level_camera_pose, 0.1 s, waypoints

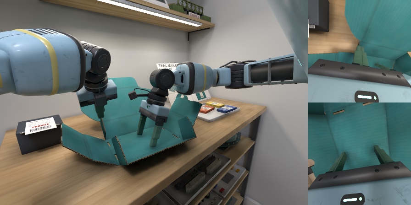R -30 249 450, -27 95 -17, -54 0 84, 83. L -191 171 474, -15 89 43, 84 -11 53, 0. Base. Camera 1086, 0 26 96, 100 1 0
R492562363473595483446500584083 L452543368485589543584489553000 B500500500

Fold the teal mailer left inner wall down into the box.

R493565363474595484446500584083 L460546358488592538584489553000
